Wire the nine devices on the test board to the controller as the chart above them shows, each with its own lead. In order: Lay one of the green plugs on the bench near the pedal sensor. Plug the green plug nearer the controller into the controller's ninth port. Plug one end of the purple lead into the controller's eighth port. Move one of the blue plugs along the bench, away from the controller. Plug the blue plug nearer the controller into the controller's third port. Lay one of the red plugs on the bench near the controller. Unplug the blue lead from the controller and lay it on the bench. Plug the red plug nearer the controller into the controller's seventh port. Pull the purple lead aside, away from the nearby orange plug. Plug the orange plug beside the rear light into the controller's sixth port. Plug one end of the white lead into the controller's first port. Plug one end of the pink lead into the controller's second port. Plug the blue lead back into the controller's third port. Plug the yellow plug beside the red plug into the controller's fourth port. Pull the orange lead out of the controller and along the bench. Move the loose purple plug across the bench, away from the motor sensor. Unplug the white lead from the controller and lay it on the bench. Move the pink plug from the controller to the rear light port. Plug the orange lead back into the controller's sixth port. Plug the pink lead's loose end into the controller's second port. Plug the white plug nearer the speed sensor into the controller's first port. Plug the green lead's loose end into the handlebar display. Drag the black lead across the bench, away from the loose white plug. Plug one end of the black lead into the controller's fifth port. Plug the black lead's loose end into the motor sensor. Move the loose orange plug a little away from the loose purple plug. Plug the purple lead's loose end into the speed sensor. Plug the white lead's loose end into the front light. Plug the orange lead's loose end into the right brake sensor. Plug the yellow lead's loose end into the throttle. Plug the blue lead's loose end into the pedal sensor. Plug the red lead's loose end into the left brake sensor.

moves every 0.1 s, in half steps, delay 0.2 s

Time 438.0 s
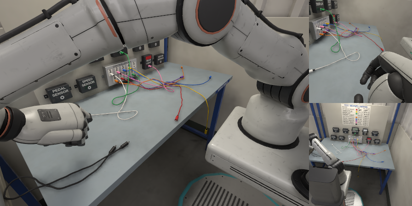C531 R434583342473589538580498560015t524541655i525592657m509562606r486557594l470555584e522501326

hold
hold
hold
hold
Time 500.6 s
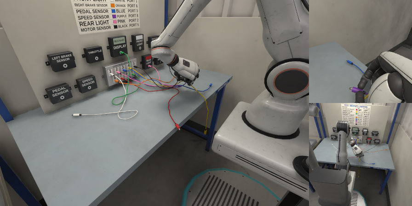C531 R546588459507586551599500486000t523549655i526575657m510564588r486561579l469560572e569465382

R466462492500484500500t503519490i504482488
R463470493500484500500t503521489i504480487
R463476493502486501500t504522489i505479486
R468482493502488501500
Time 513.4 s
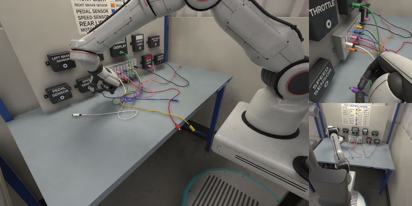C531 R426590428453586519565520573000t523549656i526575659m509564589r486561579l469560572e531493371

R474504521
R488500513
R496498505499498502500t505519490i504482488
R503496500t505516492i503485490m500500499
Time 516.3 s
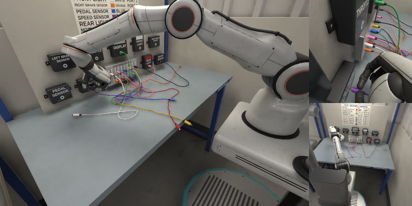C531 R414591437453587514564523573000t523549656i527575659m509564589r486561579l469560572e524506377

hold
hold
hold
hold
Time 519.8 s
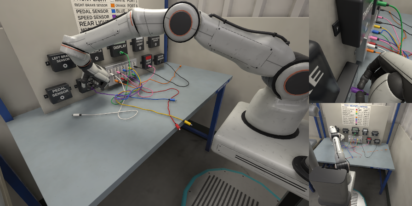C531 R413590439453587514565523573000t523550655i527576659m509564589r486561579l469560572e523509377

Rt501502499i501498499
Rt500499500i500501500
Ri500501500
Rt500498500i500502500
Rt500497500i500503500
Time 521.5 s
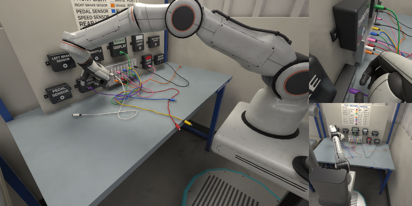C531 R414586438453587514564523573008t524546654i525588657m509562605r486557594l469557583e525504377

R515470436508472499500t500498500
R502500420513464500500l500500501
R496516408516460499500
R492530400514456498500
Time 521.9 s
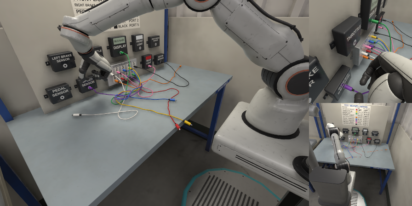C531 R419574427451587511552519583010t524544655i525589657m509562605r486557594l470556584e535488371

R488540402513456500500
R485552406514456501500
R480562413513456502500
R479570442509466502500
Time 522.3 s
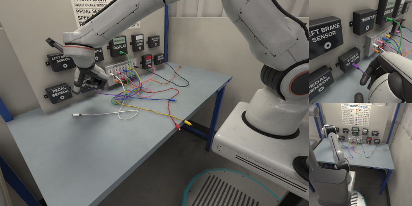C531 R416580406449586505523508597010t524544654i525589657m509562605r486557594l469556585e539482363

R477572473504480501500
R481560496502490501500
R487540508
R496516509
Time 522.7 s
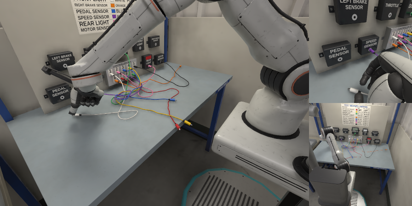C531 R411595392449586499498500600010t524543654i525589657m509562605r486557594l469556585e535486359

R499502504
hold
hold
hold
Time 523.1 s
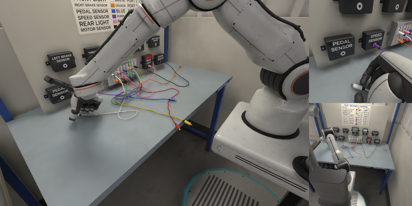C531 R408601393448586498496500600010t524543654i525589657m509562605r486557594l469556585e532489359

hold
R504498501
R504496501
R503496502
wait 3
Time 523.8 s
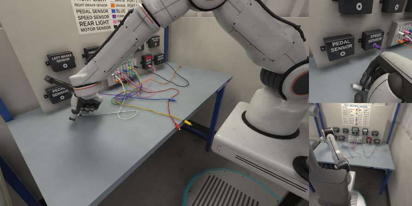C531 R409601394448586498497500600010t524543654i525589657m509562605r486557594l469556585e532489360

R500504507
R498510516
R496514522500498500500
R496512519
R496512512
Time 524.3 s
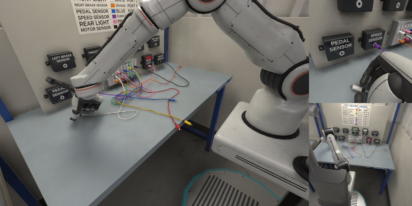C531 R408603396449586498497500600010t524543654i525589657m509562605r486557594l469556585e531491360

R498512506
R502510504
R503508502
R502506501
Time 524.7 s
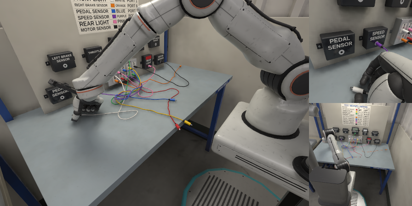C531 R407606398449586498496500600010t524543654i525589657m509562605r486557594l469556585e530493362

R502502501
hold
Rt500503500i500498500
Rt500505500i501495500
hold
Rt499503500i500495500
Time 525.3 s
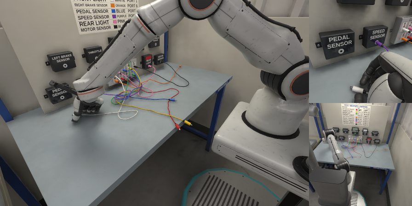C531 R407607399448586498496500600010t525544654i525589656m509562605r486557594l469556585e529494362

Ri500495500
Rt499502500
Rt500503500i501495500
Ri501495500
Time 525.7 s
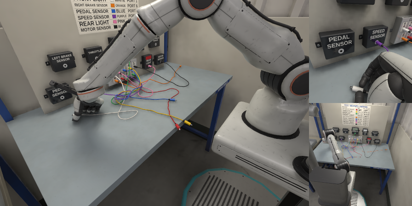C531 R407607399449586498496500600002t525549654i526582656m509561605r486557594l469556585e529494362

Rt500499501i500500499
Rt500506497i501494496m500500498r500500498l501500498
Rt501514493i502488492m500500495r500500496l501500496
Rt502519491i503483490r500500496
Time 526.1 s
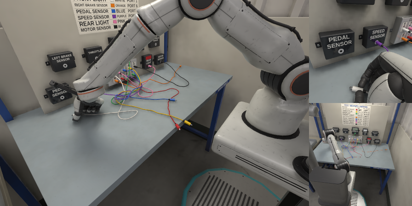C531 R407607399449586498496500600000t525550654i526580656m509562605r486557594l470556585e529494362

Rm500500495r500500496l501501496
Rt501517493i501484492m500500496r500500496l501501496
Rt502518491i498483490m500500496r500500496
Rt502519490m500500496r500501496l500501497
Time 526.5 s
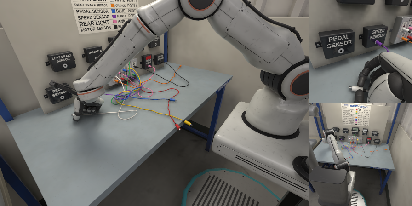C531 R407607399449586498496500600000t525551654i532578656m509562599r486557589l470556580e529494362

Rm500500496r499501496l500501497
R506498499m500500496r499501496l500501497
R515482494m500501496l500501497
R528460489t504518490r500502498
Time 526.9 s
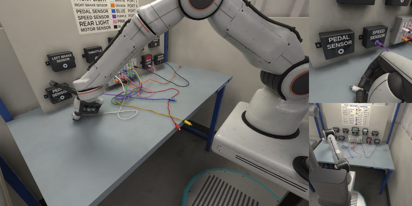C531 R407607399449586498496500600000t524552654i526578656m509562594r486557584l470558576e529494362

R546428482t503517491i503485491m500502498r500502498l500501498
R559410477t504518490i504483490
R568402476m500501499r499502499
R571404478
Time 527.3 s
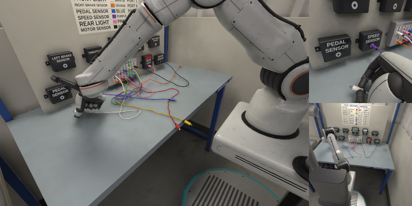C531 R412599396448586498496500600000t524552654i526578656m509563590r486559581l469559573e535486361

R575404483498502499500
R576410492498504499500
R583414502497508498500
R588422516497512498500
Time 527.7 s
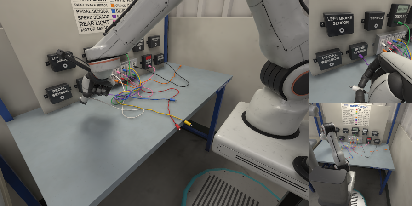C531 R427578392448585498497500600000t524552654i526578656m509564589r485561580l469559572e553470359

R594436535494514498500
R595452553493516500500
R595468570493520500500
R592482578493522500500
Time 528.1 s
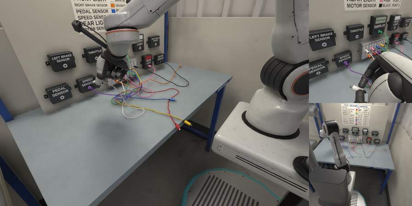C531 R446562395447585500504502600000t525552654i526578656m509564589r485561580l469559572e573460359

R587490584494522498500
R584494588494522498500
R583498589493522500500
R580500590494520501500
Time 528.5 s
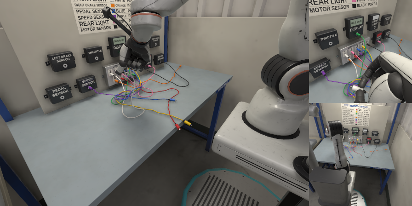C531 R465557411447585504519508598000t525552654i526578656m509564589r485561580l469559572e588456360

R579498591496522499500
R576498589496522499500t503517492i503485492r500501499
R576496592496522499500t504519490i504483490
R574496595496522499500
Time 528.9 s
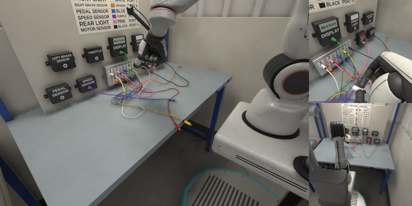C531 R483557431447584507533513594000t525552654i526578656m509564589r485561580l469559572e596455360

R570492597496522499500
R565492600496522499500
R555488603496522499500
R542486608496522499500
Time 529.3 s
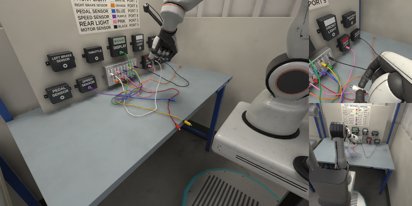C531 R499557451448585511546518587000t525552654i526578656m509564589r486561579l469559572e598455361

R518486613496520499500
R495488614498516499500
R471492610500510500500
R453498597500506500500
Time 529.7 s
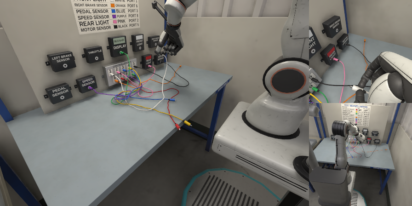C531 R507554474449585514558522578000t525552654i526578656m509564589r486561579l469559572e592457369

R442502589503504500500
R436502580
R439504569
R447504558
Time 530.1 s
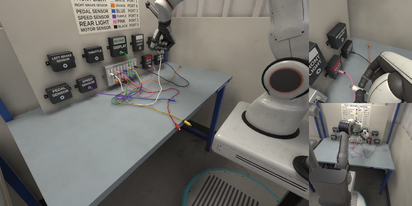C531 R497554499451586515562523575000t525552654i526578656m509564589r486561579l469559572e575465389

R461502543
R475500527
R487498510
hold
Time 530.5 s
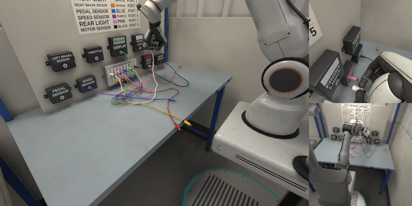C531 R487555510451586515563523575000t525552654i526578656m509564589r486561579l469559572e568472396

Rt503517491i503485492
R500498500t503513493i502489494m500500499r500501499l500500499
Rt502508496i501493497m500501498r500501498l500501499
Ri501494497m500500499r500501499
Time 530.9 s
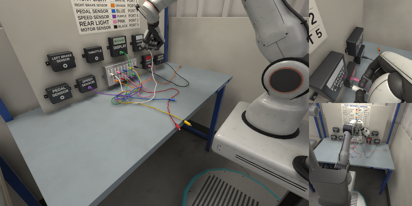C531 R485555511450585516563522575000t525552654i526578656m509564589r486561579l469559572e567473398

Rl501500501
Rm500500501r500500501
hold
hold
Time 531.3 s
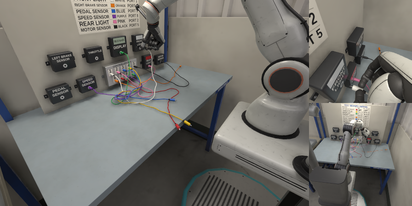C531 R485556512450585516563522575000t525552654i526578657m509564588r486562579l469560572e567473398

hold
R495496504496500495500
R488492509493500492500
R483492512492498491500t502509495i501492496
R484494511492498491500t502511494i502490495
R487496508t502513493i502489494
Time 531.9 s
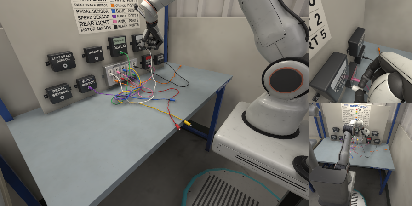C531 R484555512453587514563522574000t525552654i526578657m509565588r486562579l469560572e565475400

R492498504t503515492i503487492
R496498505t503517491i503485491
R498496503t502513494i502489494
R498496503t502509496i501493497m500500499r499500499l500500499
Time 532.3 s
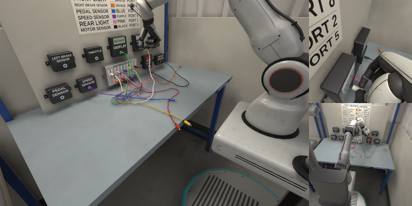C531 R481555514456589510564523574000t525552654i526578657m509565588r486562579l469560572e561480404

R498496503t502510495i501491496
Rt503512494i502489494m500499500l501500500
Rt503514493i502488493
Rt504516492i503486492m500500501
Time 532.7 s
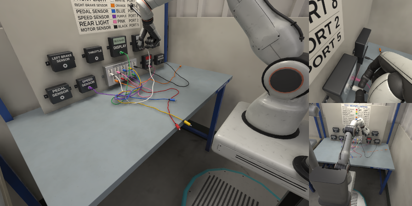C531 R480554515456589510564523574000t525552654i526578657m509565587r485562579l468560571e560481404

Rt504518490i504484490
Rt504519490i504483490
R500500500
hold
hold
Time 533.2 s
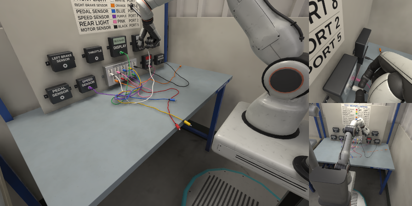C531 R480554515456589510564523574000t525552654i526578657m509564588r485562579l469560571e560481404

R499500502
R496500502
R495500504
R492498504500502500500
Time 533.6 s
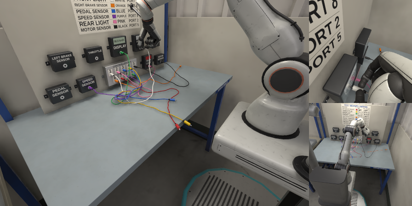C531 R480555515456589510564523574000t524552654i526578657m509564589r485562579l469560571e560481404

R492498504
R491496506
R490496507501500498500
R490498507
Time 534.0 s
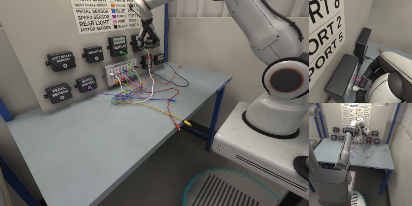C531 R479555516456589511564523573000t524552654i526578657m509564589r485562579l469560571e559482405

R491498506500502500500
R491496506
R488496506t504518491i504482489
R490496507500500500500
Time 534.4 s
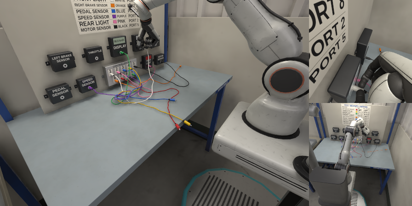C531 R479555516457589511565522572000t523552654i526578657m509564589r485562579l469560571e558484406

R491496506
R495498504500498500500
R499498502
R500498500500498500500
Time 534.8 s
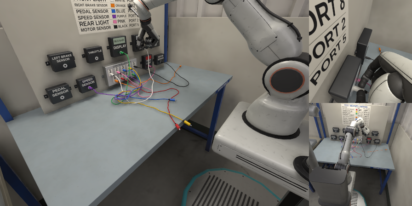C531 R478555517457589511566523572000t522553654i526578657m509564589r485562579l469560571e557485406

hold
hold
R500498500500498500500t504516492i503484490
R501498498t504513494i503486492
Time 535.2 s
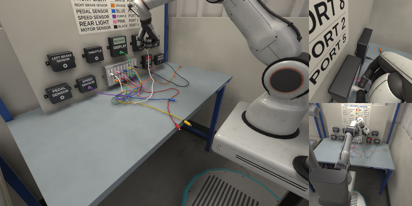C531 R478555516457589511565523572000t522553654i526578657m509564589r485562579l469560571e558484406

R501496498502498501500t503511495i500488493
Rt503509495i497489493
R504498495t504508496i500491494
Rt503505498i500494497
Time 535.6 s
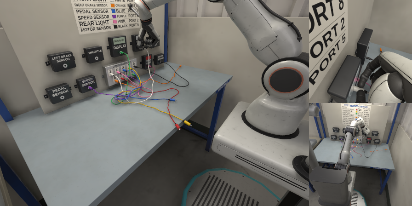C531 R478555516456589511564523573000t522552654i527579657m509564589r485562579l469560571e558483406

Rt502503498i500496497
Rt502503499i501497498
Rt501502499i500498499r500500501
Rt500501500i500499500r500499500l500500501
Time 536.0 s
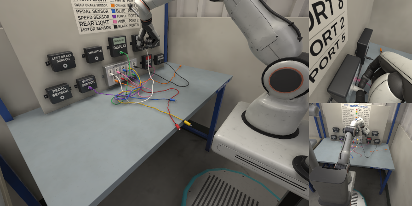C531 R479555516456589511564523573000t524551654i526578656m509564589r485562579l469560571e559483405

Rt499500500i499500500r500500499l500501500
Rt500499500i500501500r500500499l500500499
Rt500498500i500502500l501500500
Rt500497500i500503500
Rt500494500i499507500m500499503r500499502l501499502
Rt500496500i499507500m500499508r500499505l501498503
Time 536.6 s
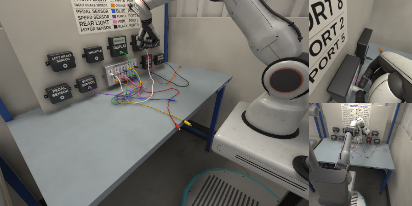C531 R479555516456589511564523573001t524550654i526580657m509564589r486561579l468560571e559483405

Rm500499508r500498505l501497507
Rt501500500m499500509r500497509l502496506
R503494500m499499508r500499506l501498507
R515480496m500500503r500500505l501499505
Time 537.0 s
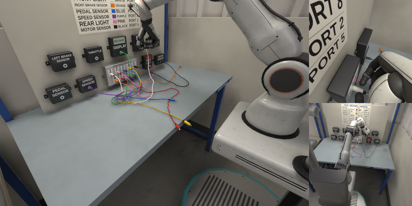C531 R479555516456589511564523573009t524545654i525587657m509563596r486560583l469558575e559483405

R532466497501500498500m500500503r500500503l500501504
R563470512504506498500m500500503r500500503l501500502
R588490533505514496500t500497500i500502499r500499502l500500502
R597514550506516495500t499492500i499507499r500499502
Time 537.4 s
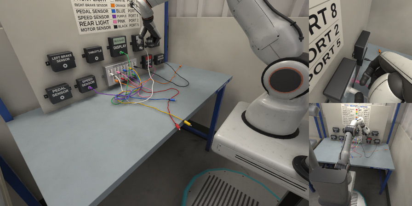C531 R482551516456589511564522573008t525545654i525588657m509562602r486558591l470555583e561480404

R593528556508516496500i499507500m500500501
R591540558508516496500l501500500
R589542558508516496500
R586546562508516496500
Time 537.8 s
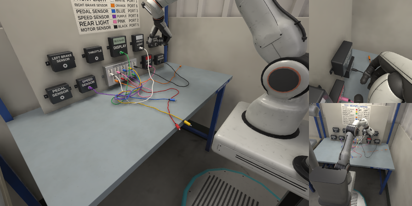C531 R502553526460590520572517567018t524539654i524594656m509562605r486557593l469555585e567477405

R586548562508516496500
R583548562508516496500
R582548561511516496500
R583552562511516496500
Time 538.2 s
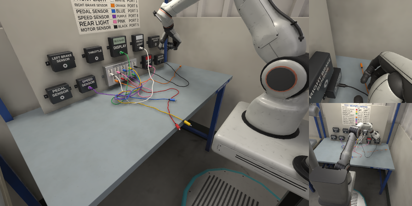C531 R521563541466589529580512559020t524538654i524596657m509562605r486557594l470555585e571481412

R579552561508516496500
R577552564508516496500
R575558563509516494500
R570564564511516496500
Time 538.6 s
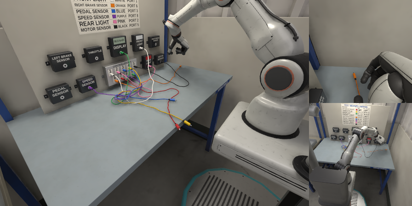C531 R540574555472588537586507550020t524537654i524596657m509562605r486557594l470555585e573488420

R561568563510514497500
R537570555508510496500
R512568544507508498500
R496554529
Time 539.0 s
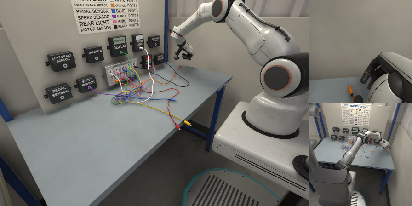C531 R555588570478587544591502541020t524537654i524596657m509562605r486557594l470555585e575502431

R489532514
R489512504
hold
hold
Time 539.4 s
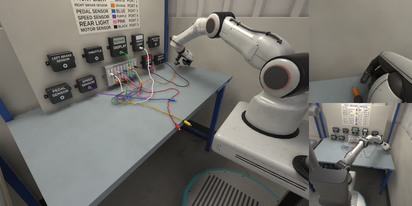C531 R556600577481586547593500538020t524537654i524596657m509562605r486557594l470555585e573516437

hold
hold
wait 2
R499496494
hold
